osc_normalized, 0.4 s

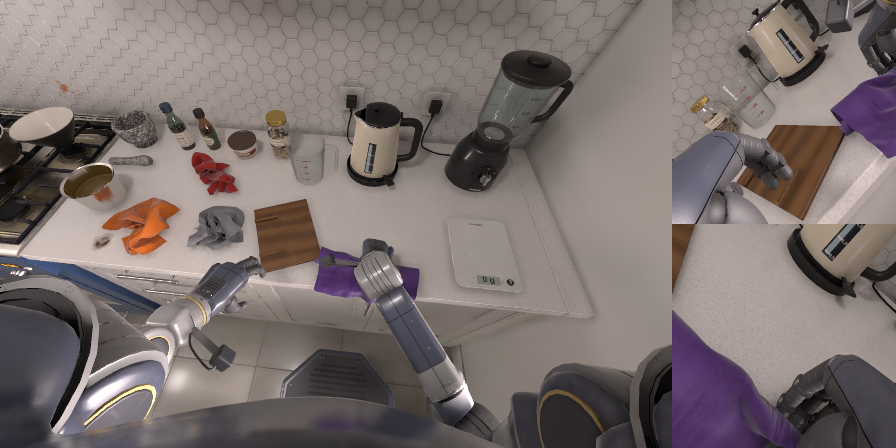R 385 -49 451, -2 0 -100, 99 -11 -2, 14, tips 16 34 123, 21 63 125, 4 63 125, -13 62 122, -27 60 109. L 264 214 544, 24 -8 -97, -92 29 -26, 59, tips 15 -10 124, 24 -84 125, 6 -84 125, -10 -40 66, -21 -39 59. Base. Head 6 57. Camera 100 8 1096, 54 5 -84, 10 -100 0

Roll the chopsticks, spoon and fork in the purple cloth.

[0.007, -0.006, 0.024, 0.000, 0.000, 0.000, 1.00, 0.000, 0.000, 0.000, 0.000, 0.000, 0.000, 0.000, 0.000, 0.000, 0.000, 0.000, 0.000, 0.000, 0.000, 0.000, 0.000, 0.000, 0.000, 0.000, 0.000, 0.000, -0.24, 0.000, 0.000, 0.000, 0.000, 0.000, 0.000, 0.000, 0.000, 0.000, 0.000, 0.000, 0.000, 0.000, 0.000, 0.000, 0.000, 0.000, 0.000, 0.000, 0.000]
